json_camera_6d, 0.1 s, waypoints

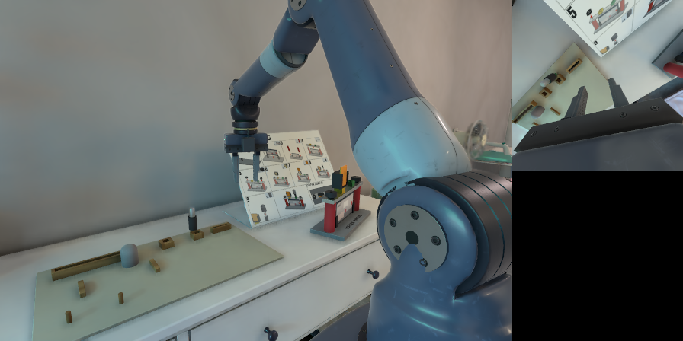R -27 19 780, 1 98 22, 98 -6 21, 42. Base. Camera 1263, -1 -98 -21
{"arm": {"position": [-0.027, 0.019, 0.780], "rotation": [-0.216, -0.214, 0.953, 0.976, -0.056, 0.209], "gripper": 0.042}, "base": [0.000, 0.000, 0.000]}

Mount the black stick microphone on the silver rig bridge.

{"arm": {"position": [-0.117, 0.042, 0.775], "rotation": [-0.476, -0.193, 0.858, 0.879, -0.111, 0.463], "gripper": 0.042}, "base": [0.000, 0.000, 0.000]}
